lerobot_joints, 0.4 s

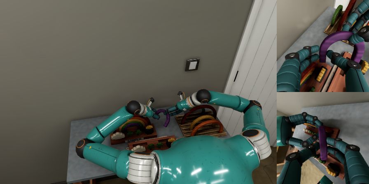R joints 69 54 -42 130 -108 64 -21, 411 1 186, 30 67 -68, 39 -74 -55, 11, tips 0 -13 145, 12 15 147, -12 15 146. L joints 56 57 -32 127 -109 67 -80, 447 61 158, 37 -62 -69, -87 -48 -4, 16, tips 0 17 146, 12 -16 147, -12 -16 146. Torso joints 473. Base. Camera -372 332 1016, 76 -16 -63, -21 -98 -1
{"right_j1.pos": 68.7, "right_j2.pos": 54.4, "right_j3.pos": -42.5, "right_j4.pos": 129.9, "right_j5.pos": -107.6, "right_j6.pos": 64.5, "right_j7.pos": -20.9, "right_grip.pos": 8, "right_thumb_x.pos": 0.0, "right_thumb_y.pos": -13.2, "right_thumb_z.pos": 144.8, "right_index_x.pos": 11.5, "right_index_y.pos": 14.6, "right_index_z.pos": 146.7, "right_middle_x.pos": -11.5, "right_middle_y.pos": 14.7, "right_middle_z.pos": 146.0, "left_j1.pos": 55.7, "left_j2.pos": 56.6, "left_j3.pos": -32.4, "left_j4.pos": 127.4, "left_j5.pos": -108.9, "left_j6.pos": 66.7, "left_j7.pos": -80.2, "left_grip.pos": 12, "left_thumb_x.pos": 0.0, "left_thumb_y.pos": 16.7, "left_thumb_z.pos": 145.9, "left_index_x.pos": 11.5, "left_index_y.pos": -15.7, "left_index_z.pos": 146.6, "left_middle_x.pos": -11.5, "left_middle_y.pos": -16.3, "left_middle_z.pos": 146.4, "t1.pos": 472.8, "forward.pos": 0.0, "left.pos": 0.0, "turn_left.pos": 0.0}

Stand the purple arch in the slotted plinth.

{"right_j1.pos": 68.7, "right_j2.pos": 54.5, "right_j3.pos": -42.4, "right_j4.pos": 129.9, "right_j5.pos": -107.6, "right_j6.pos": 64.4, "right_j7.pos": -21.0, "right_grip.pos": 0, "right_thumb_x.pos": 0.0, "right_thumb_y.pos": 18.1, "right_thumb_z.pos": 125.3, "right_index_x.pos": 11.5, "right_index_y.pos": -12.0, "right_index_z.pos": 133.0, "right_middle_x.pos": -11.5, "right_middle_y.pos": -8.9, "right_middle_z.pos": 133.9, "left_j1.pos": 55.7, "left_j2.pos": 56.6, "left_j3.pos": -32.4, "left_j4.pos": 127.3, "left_j5.pos": -108.9, "left_j6.pos": 66.7, "left_j7.pos": -80.2, "left_grip.pos": 29, "left_thumb_x.pos": 0.0, "left_thumb_y.pos": 27.7, "left_thumb_z.pos": 145.9, "left_index_x.pos": 11.5, "left_index_y.pos": -26.1, "left_index_z.pos": 146.7, "left_middle_x.pos": -11.5, "left_middle_y.pos": -26.4, "left_middle_z.pos": 146.5, "t1.pos": 472.8, "forward.pos": -0.1, "left.pos": 0.0, "turn_left.pos": 0.0}
